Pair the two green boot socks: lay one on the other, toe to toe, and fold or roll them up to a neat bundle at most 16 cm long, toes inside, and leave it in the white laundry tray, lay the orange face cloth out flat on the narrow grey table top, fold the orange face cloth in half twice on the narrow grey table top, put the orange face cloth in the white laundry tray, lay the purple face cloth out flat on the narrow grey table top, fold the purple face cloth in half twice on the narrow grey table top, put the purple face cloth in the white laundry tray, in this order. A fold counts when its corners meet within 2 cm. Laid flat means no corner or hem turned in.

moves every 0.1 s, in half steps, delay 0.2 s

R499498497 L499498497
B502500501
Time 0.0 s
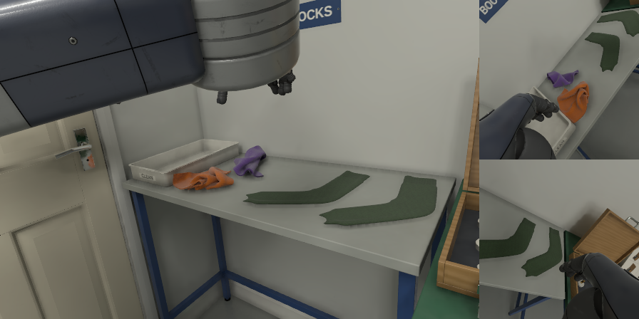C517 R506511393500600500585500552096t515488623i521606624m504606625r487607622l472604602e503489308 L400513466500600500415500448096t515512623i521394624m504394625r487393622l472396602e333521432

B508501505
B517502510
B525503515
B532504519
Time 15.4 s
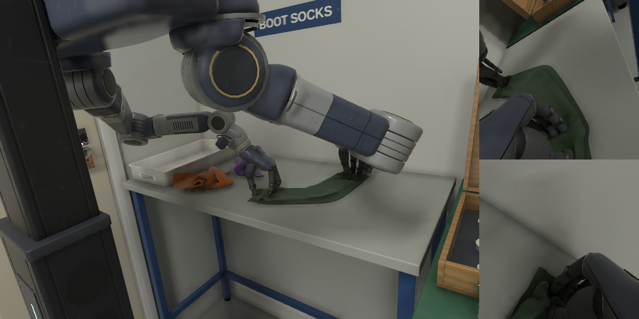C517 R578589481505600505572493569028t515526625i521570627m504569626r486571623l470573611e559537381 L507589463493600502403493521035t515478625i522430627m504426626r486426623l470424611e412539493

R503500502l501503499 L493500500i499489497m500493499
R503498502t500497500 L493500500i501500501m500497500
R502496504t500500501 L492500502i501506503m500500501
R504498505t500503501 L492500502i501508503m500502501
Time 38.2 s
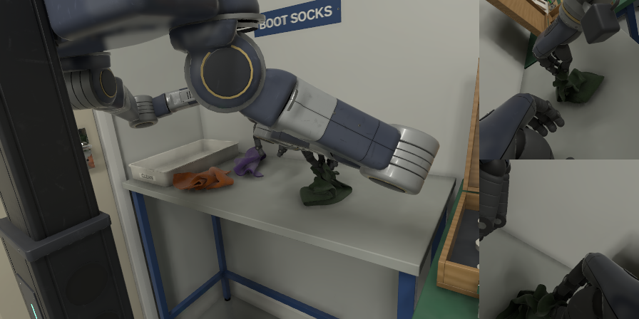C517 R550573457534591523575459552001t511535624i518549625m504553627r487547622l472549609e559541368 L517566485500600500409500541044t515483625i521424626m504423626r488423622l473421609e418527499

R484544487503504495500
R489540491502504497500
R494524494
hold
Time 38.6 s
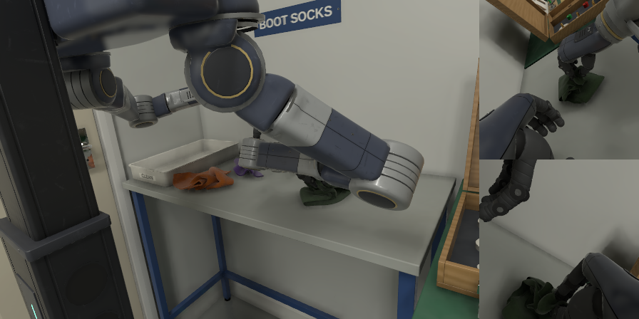C517 R545581454542587527574450546002t510535624i517550625m504553627r487547622l472549609e555547368 L517566485500600500409500541044t515483625i521424626m504423626r488423622l473421609e418527499

hold
hold
R485490490502500497500
R473484483505500492500
R473500483507500490500e495504511
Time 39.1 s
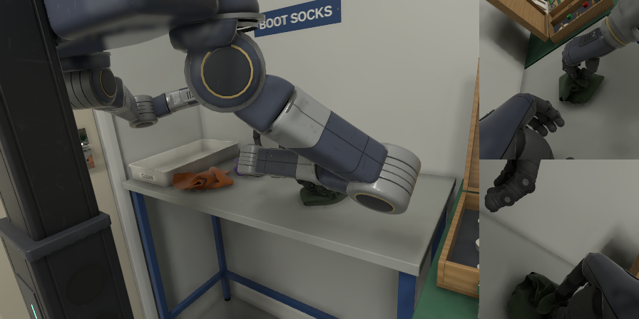C517 R544583453542587526574450545002t510535624i517549625m504553627r487547622l472549609e554548368 L517566485500600500409500541044t515483625i521424626m504423626r488423622l473421609e418527499

R480518487505500489500
R488514492
R495504497
hold
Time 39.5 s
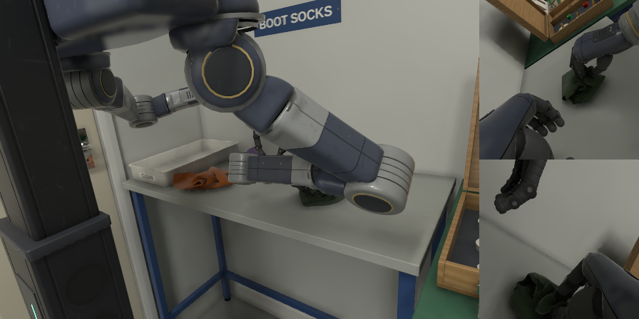C517 R540583450548582530570443543002t510535624i517550625m504553627r487547622l472549609e553550370 L517566485500600500409500541044t515483625i521424626m504423626r488423622l473421609e418527499

hold
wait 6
R497498498499500504500t507522492 Lt500504500i500496500m500496500r500496500l500496500
R497498498496500509500t506513496i503494498m500500498r499507501l498507501 Lt500512500i500488500m500488500r500488500l500488499
R498496496493500510500t505495499i503511501m500513499r499517502l498517502 Lt500520500i500481500m500481500r500482500l500482496
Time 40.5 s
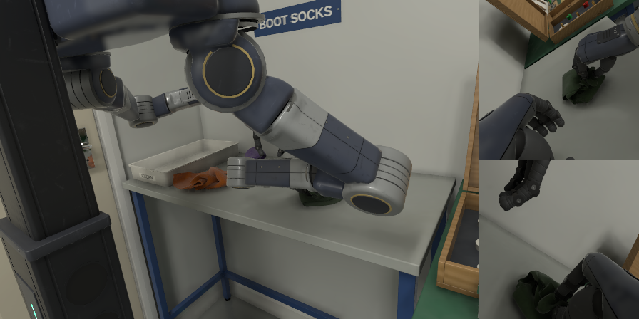C517 R539584450549582530570443543002t510535624i517550625m504553627r487547622l472549609e552550370 L517566485500600500409500541044t515483625i521424626m504423626r488423622l473421609e418527499

R496496495495500508500t504483500i503525501m500525500r499526501l499524501 Lt500524499i500477499m500476500r500480500l500481493
R495496497495500508500t503479500i501524500m500520499r500523500l502522499 Lt500518498i500483498m500482499r500482500l500487494
R495496497493500510500t501485501i501518499r501512498l502513498
R495498497493500510500t500495500i500507499m500503499r501506498l502506498
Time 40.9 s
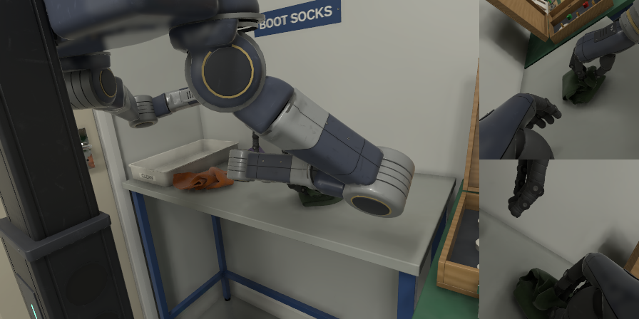C517 R538584449543586527574449545019t515530624i520560626m504566626r486564623l470566611e552550369 L517566485500600500409500541085t515503625i521402626m504403626r488404622l472402606e418527499

R495498497495500508500r501502499
R497496498495500508500
R498496496495500511500l500501500
R496496495495500511500
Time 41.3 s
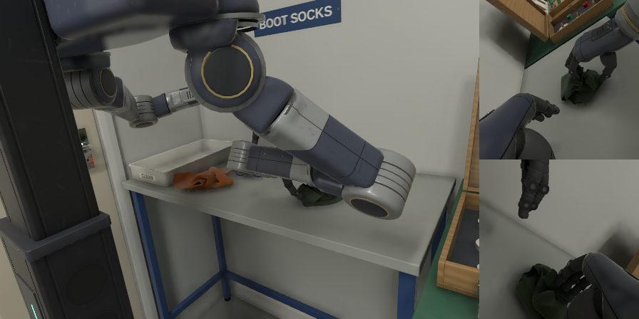C517 R537584449537590522577457547046t515516624i521577625m504577625r487577621l473579609e552551368 L517566485500600500409500541096t515513623i521397625m504394625r488393622l472395602e418527499

R495494497493500510500
R498482496490500515500
R502466497486498522500 L501500496
R513448492483484522500e524474485 L509500487e513492502
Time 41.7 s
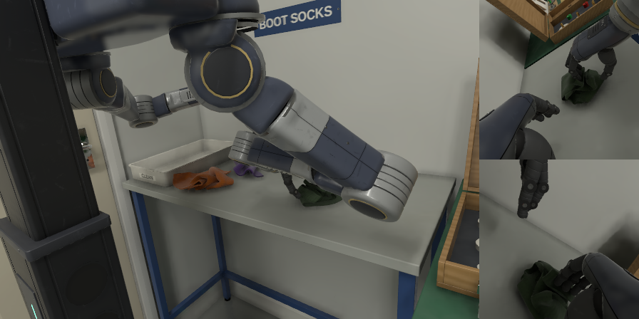C517 R536583448529594518580466549046t515516624i521578625m504577625r487578622l473580609e552551367 L517566485500600500409500541096t515513623i521398625m504394625r488393622l472395602e418527499

R524438482484468521500e537456457 L519498479500502500500
R538442470486458517500e536450423 L526498474500506500500
R551452459489454514500e525448399 L529500471500512500500
R562468449492452509500e509448377 L531500470500522500500
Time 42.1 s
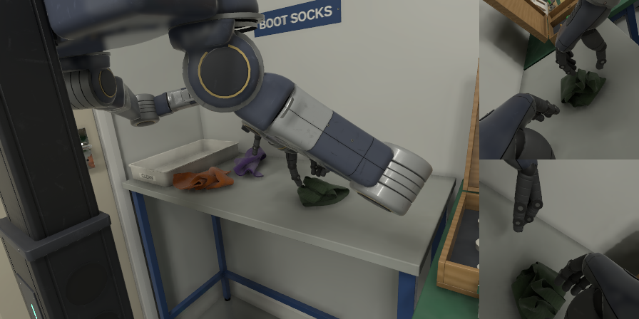C517 R538573446512599509577485562046t515516624i521578625m504577625r487578622l473580609e556546363 L519566483500600500409500541096t515513623i521398625m504394625r488393622l472395602e420526499

R570484443493448503500 L533500471500532500500
R578492439494448501500 L535502472500536500500
R582494436496450502500 L536502474500536500500
R583496439496450502500 L536502474500536500500
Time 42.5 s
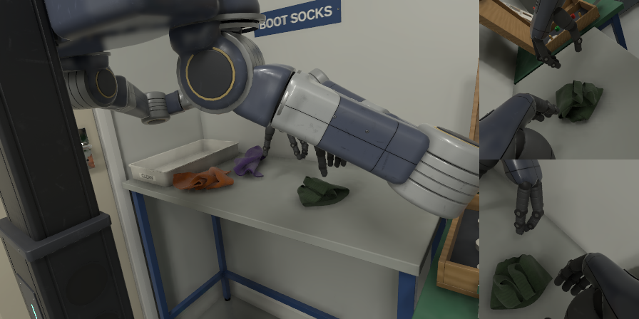C517 R552566436503600503550496587046t515516624i521578625m504577625r487578622l473580609e558534337 L526567476500600500417500556096t515513623i521398625m504393625r488393622l472395602e430525498

R579494441496452502500 L534502474501536498500
R566492450498458503500 L526502479501530498500
R548494462499466502500 L518500483500522500500
R522496481500480500500 L508498491500512500500
